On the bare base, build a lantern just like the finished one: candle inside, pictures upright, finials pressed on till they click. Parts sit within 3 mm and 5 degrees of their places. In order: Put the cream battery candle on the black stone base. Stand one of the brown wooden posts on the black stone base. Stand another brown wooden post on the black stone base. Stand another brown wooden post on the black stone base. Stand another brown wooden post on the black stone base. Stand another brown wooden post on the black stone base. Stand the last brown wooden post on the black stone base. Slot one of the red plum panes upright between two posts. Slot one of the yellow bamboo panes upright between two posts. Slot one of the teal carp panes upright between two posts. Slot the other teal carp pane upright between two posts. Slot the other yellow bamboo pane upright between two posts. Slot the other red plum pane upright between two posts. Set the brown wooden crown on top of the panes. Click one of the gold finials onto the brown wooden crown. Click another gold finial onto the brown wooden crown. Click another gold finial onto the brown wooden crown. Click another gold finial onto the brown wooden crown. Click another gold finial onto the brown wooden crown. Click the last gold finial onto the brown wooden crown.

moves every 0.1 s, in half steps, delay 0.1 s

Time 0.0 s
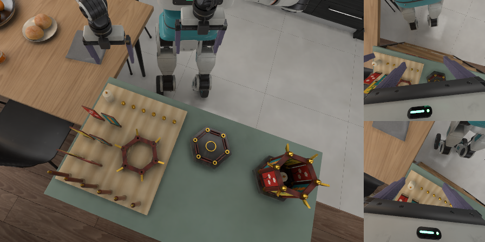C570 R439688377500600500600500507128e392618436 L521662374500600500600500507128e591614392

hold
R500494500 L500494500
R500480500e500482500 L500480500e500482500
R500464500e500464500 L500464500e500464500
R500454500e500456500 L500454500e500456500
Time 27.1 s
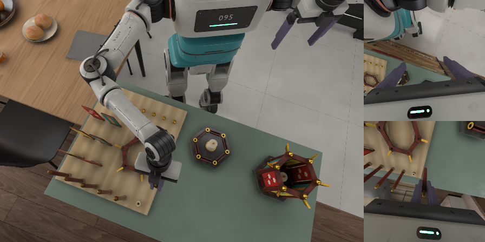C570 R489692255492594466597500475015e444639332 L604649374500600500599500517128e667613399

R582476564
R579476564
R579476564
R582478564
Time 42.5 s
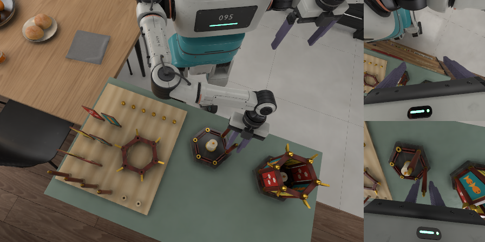C570 R560703291488594467594500466032e494636326 L604649374500600500599500517128e668613399

R503472508
R507456514
R507448517
R504446511
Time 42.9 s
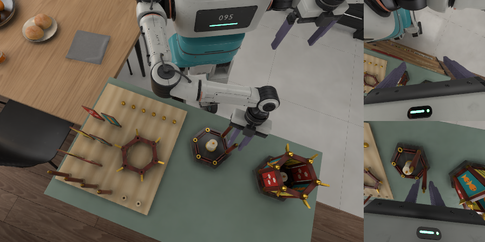C570 R561698292489594467594500466032e494633326 L604649374500600500599500517128e668613399

R498450506
R483454495502502501500
R462460488502502501503
R438476480500502500500
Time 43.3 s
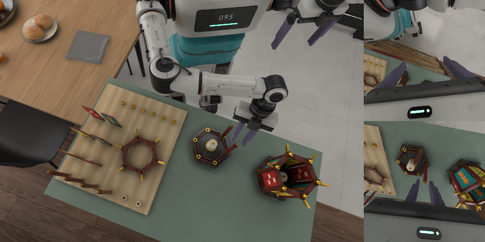C570 R560686294488594468594500466032e494627326 L604649374500600500599500517128e668613399

R416492471500502500504
R401502467500502500500
R399506467500502500504
R399506467502502501500
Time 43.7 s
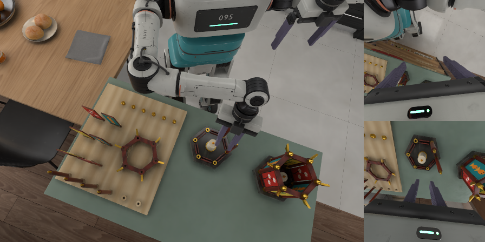C570 R543683288488594468594500465036e477626325 L604649374500600500599500517128e668613399

R397504466502504501500
R397504466
R399504467500502500503
R399504467500502500500
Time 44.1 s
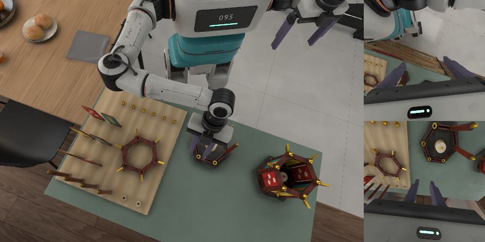C570 R520685280487594468593500463037e458628327 L604649374500600500599500517128e668613399

R397502466
R399502467499504502500
R399504467
R397504466
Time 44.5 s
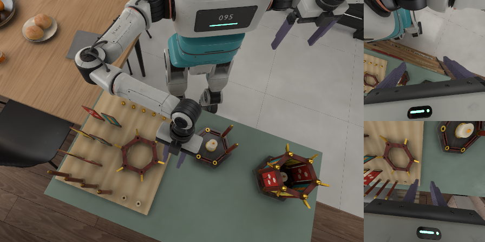C570 R500685273487594468592500462040e442629333 L604649374500600500599500517128e668613399

R397504466500502500503
R397504468500504500500
R399504467500504500504
R399502467
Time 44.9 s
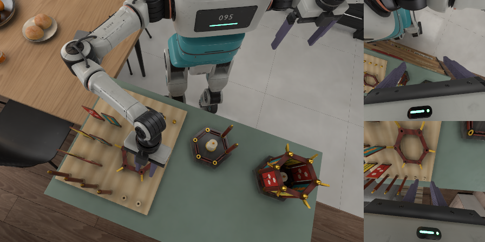C570 R475686265487594469592500460040e432631340 L604649374500600500599500517128e668613399

R399502467499502502505
R399504467
R403506468499502502500
R422512474500504500500
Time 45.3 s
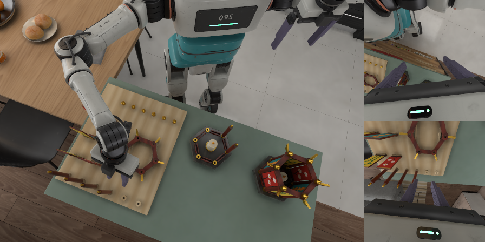C570 R455687258486594469591500458046e426633344 L604649374500600500599500517128e668613399

R445520481
R470522489
R487518494e499500502
R497510497
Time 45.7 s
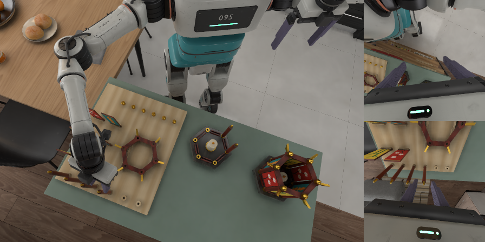C570 R439691253486594469590499457046e425634345 L604649374500600500599500517128e668613399

hold
hold
hold
hold
R500508497
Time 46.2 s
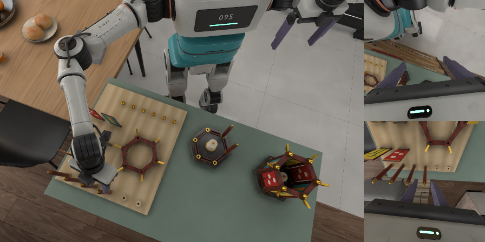C570 R439692253486594469590500457046e425634345 L604649374500600500599500517128e668613399

R498520493499500502495
R498536487
R496550483502500501486
R495554482
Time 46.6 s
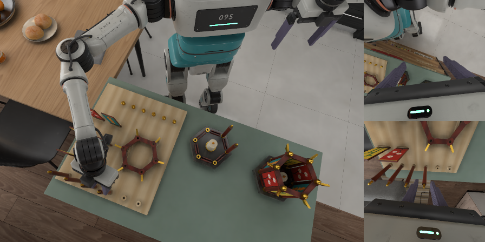C570 R438698251485594469590500457032e426636344 L604649374500600500599500517128e668613399

R492550485500500500496
R494534489
R497520492
R498510496
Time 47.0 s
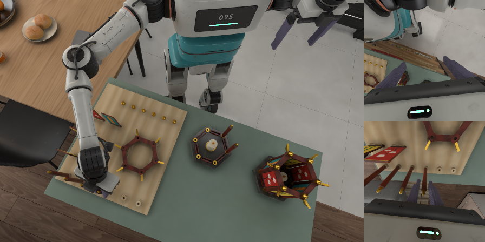C570 R437707248485594470590501457028e429639342 L604649374500600500599500517128e668613399

hold
hold
R500498500500500500472
hold
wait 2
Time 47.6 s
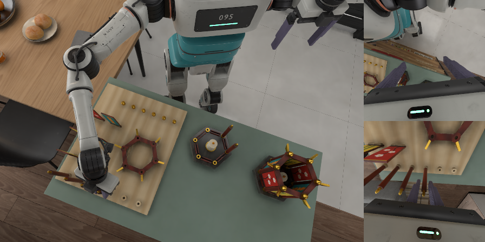C570 R436708247485594469590501457028e430640341 L604649374500600500599500517128e668613399

hold
hold
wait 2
R500488500
R502472501
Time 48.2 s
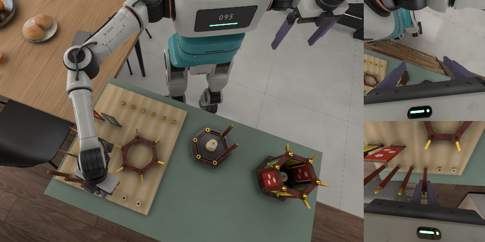C570 R436708247485594469590501457015e430640341 L604649374500600500599500517128e668613399

R506452502
R512442508
R531446522
R555458538
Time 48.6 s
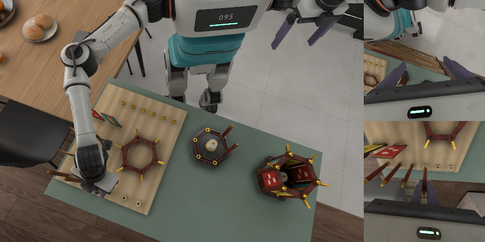C570 R438698248485594469590500457015e429637342 L604649374500600500599500517128e668613399

R574476549
R587490555
R592500559
R593502561e503490500
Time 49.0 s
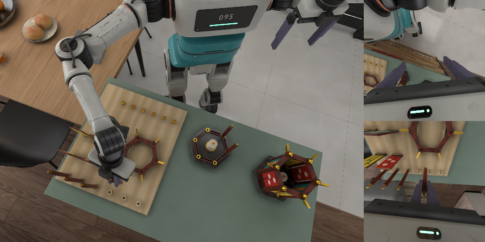C570 R453692258484594469590501457015e426634344 L604649374500600500599500517128e668613399

R593502561e509492492 Le500498503
R593502561e513496488
R593502561
R593504561
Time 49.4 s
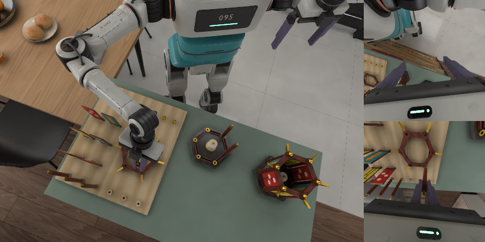C570 R473692272485594468590500457015e428633343 L604648374500600500599500517128e668612399

R592500559
R592502559
R592502559
R592500559
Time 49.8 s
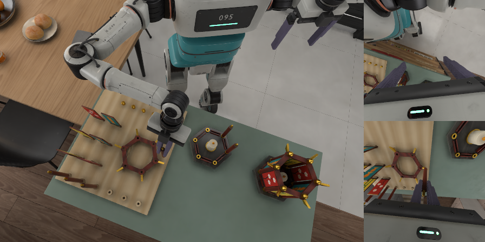C570 R494693285485594469590500457015e436632337 L604649374500600500599500517128e668613399

R592500559
R592502559
R592502559
R590500558
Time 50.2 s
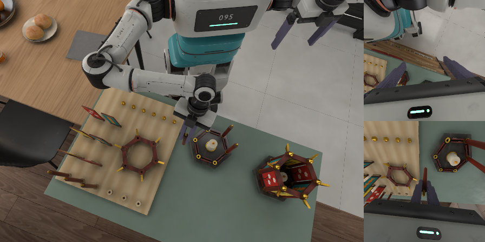C570 R514693298484594469590501457015e450632330 L604649374500600500599500517128e668613399

R590502558e584478480
R584506556e583468488
R564514543e565484493
R542522529
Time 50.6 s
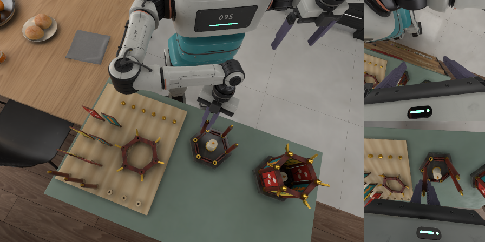C570 R534693311484594469590501457015e470628325 L604649374500600500599500517128e668612399

R522522514
R507520504
R500512500
R498504499
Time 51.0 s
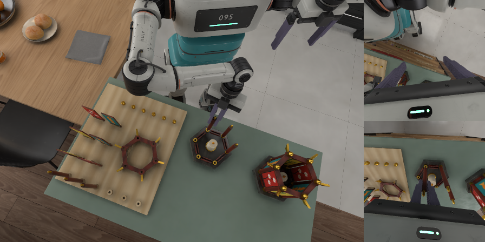C570 R540698315485594469590501457015e476629324 L604649374500600500599500517128e668613399

hold
hold
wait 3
R500504500
R499508502
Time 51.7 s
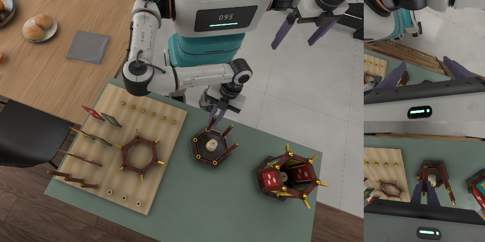C570 R540699315485594469590500457015e476629324 L604649374500600500599500517128e668613399

R499508502
R500508500
R500512500
R500514500
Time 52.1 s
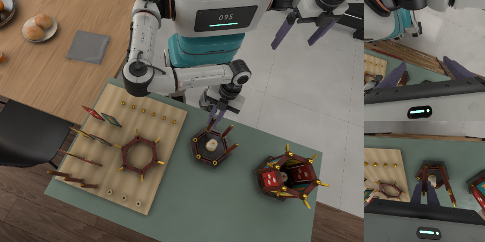C570 R539700315485594469590500457015e476630324 L604649374500600500599500517128e668613399

R500514500
R500512500
hold
R500502500
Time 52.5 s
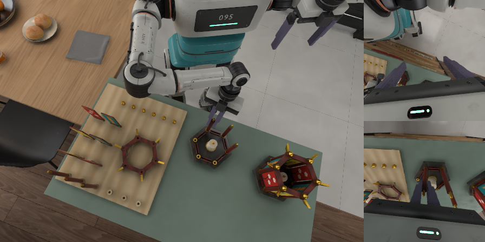C570 R539703315485594469590500457015e476632324 L604649374500600500599500517128e668613399

hold
hold
R500502500500500500517
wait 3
R500502500
hold
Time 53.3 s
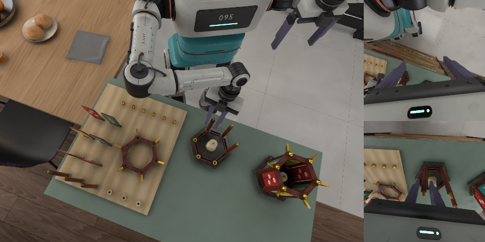C570 R539703315485594469590500457032e476632324 L604649374500600500599500517128e668613399

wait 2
R502488504
R503474508
R507458514
R508448515
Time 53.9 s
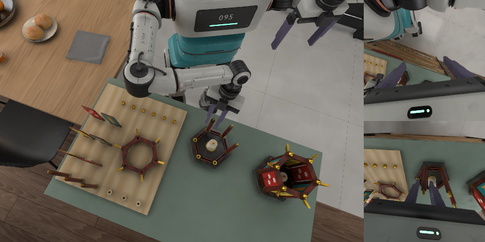C570 R540701316485594469590500457032e476631324 L604649374500600500599500517128e668613399

R505450510e503460505
R497458503e495450509
R478458491e475456510
R455458479500502500503
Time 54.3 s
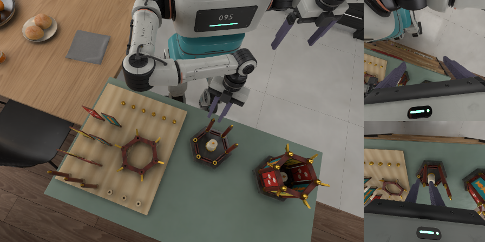C570 R541691318485594469590500457032e477622326 L604649374500600500599500517128e668613399

R430472465
R414488456500502500504
R406498452500504500500
R405502451500504500504
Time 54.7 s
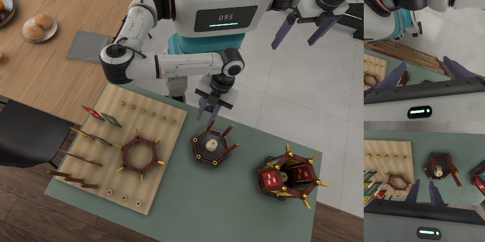C570 R529684313485594469590500456032e461619328 L604649374500600500599500517128e668613399

R405504451
R405504451500502503500
R406504452
R406504452500504500500
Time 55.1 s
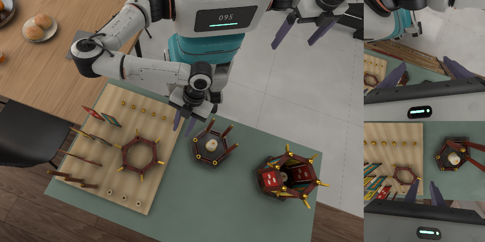C570 R505684300485594470589500454037e442623335 L604649374500600500599500517128e668613399

R406504452
R405502451499502502504e450508539
R405502451499502502500e456506538
R406502452499502502505
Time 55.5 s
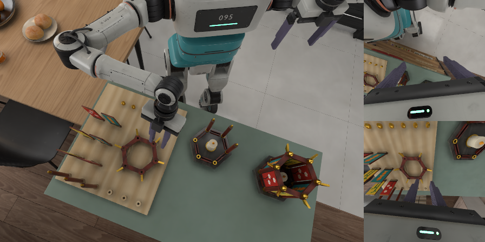C570 R484685289484594470588500453037e428626344 L604649374500600500599500517128e668613399

R406504452499504502500
R405504451500504500506
R405502451
R406502452497502500500
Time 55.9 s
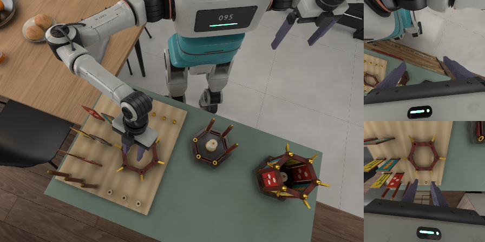C570 R463686279483594471587500451043e421629351 L604649374500600500599500517128e668613399

R406502452
R406502452499502502500
R406504452499504502500e500500500
R411508453499504502503e505496494
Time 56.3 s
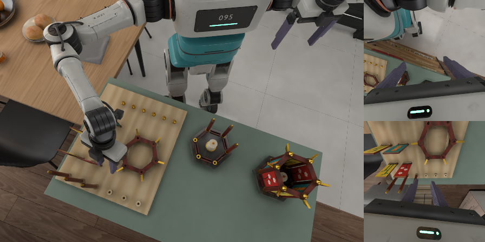C570 R442687268483594471586500450043e418631353 L604649374500600500599500517128e668613399

R425512461
R444518470
R471520482
R491518492
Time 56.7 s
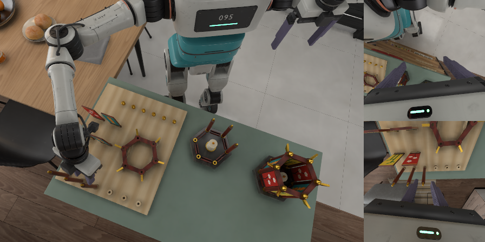C570 R426689260483594471586500448043e419631352 L604649374500600500599500517128e668613399

R498510496
hold
hold
hold
hold
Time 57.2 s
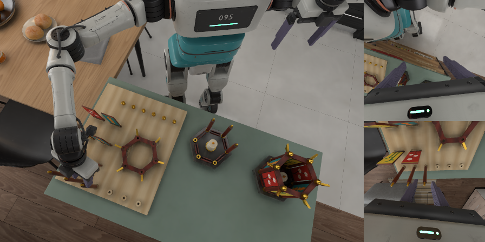C570 R424692258482594471586500448046e420632351 L604649374500600500599500517128e668613399

R500508497
R498518493500500500495
R496536489
R495550485500502500486
R492552482
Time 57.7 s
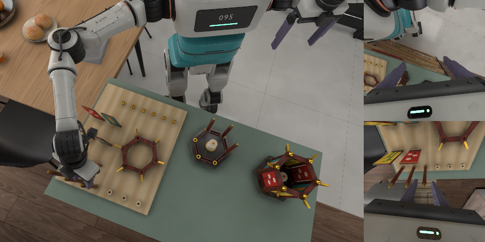C570 R423696257482594471586500448046e421633350 L604649374500600500599500517128e668613399

R490548484500500500497
R494536489
R495522493
R497508497
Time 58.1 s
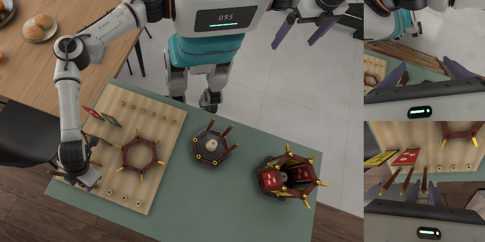C570 R422707253482594471585500448028e423637347 L604649374500600500599500517128e668613399

hold
R500500500500500500472
hold
hold
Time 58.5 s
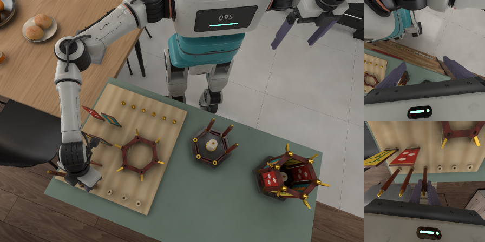C570 R421708253482594471585500448015e424637347 L604649374500600500599500517128e668613399

hold
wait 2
R500488500
R500474500
R504456501
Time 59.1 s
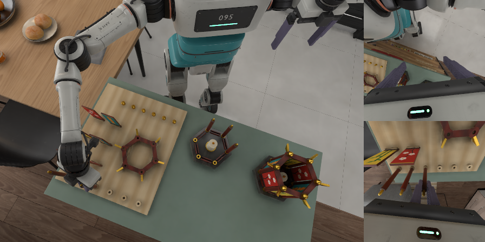C570 R421706253482594471585500448015e424637347 L604649374500600500599500517128e668613399

R511442502
R532444506
R557456510
R580474515
